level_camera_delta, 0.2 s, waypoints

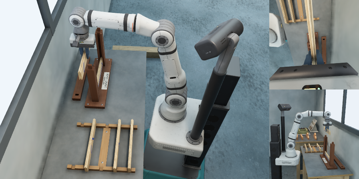R -234 865 950, 0 100 0, -100 0 5, 13. Base. Camera 1242, 1 76 65, 100 -1 0

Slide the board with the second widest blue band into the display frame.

R511501568501500500488 B500500500
